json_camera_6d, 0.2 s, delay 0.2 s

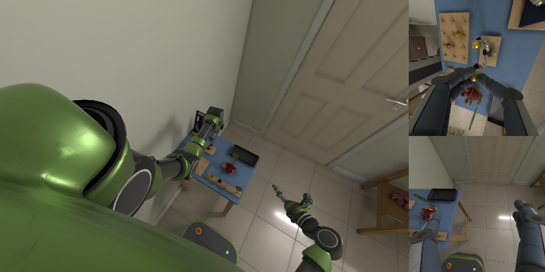R 392 263 726, 32 -22 92, 91 34 -23, 126, tips 0 -75 146, 12 74 147, -12 74 147. L 56 21 1038, -17 75 63, 52 -48 71, 3, tips 0 9 145, 12 -11 147, -12 -11 147. Base. Head 32 56. Camera 1024, 0 -56 -83
{"right": {"position": [0.392, 0.263, 0.726], "rotation": [0.263, -0.916, -0.303, 0.912, 0.338, -0.232], "gripper": 0.126, "thumb": [0.000, -0.075, 0.146], "index": [0.012, 0.074, 0.147], "middle": [-0.012, 0.074, 0.147]}, "left": {"position": [0.056, 0.021, 1.038], "rotation": [-0.838, -0.448, 0.310, 0.518, -0.480, 0.708], "gripper": 0.003, "thumb": [0.000, 0.009, 0.145], "index": [0.012, -0.011, 0.147], "middle": [-0.012, -0.011, 0.147]}, "base": [0.000, 0.000, 0.000], "head": [0.567, 0.972]}

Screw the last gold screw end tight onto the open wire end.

{"right": {"position": [0.392, 0.263, 0.726], "rotation": [0.262, -0.916, -0.304, 0.912, 0.338, -0.232], "gripper": 0.126, "thumb": [0.000, -0.075, 0.146], "index": [0.012, 0.074, 0.147], "middle": [-0.012, 0.074, 0.147]}, "left": {"position": [0.057, 0.020, 1.038], "rotation": [-0.819, -0.475, 0.322, 0.546, -0.470, 0.693], "gripper": 0.000, "thumb": [0.000, 0.006, 0.144], "index": [0.012, -0.007, 0.145], "middle": [-0.012, -0.006, 0.146]}, "base": [0.000, 0.000, 0.000], "head": [0.566, 0.972]}
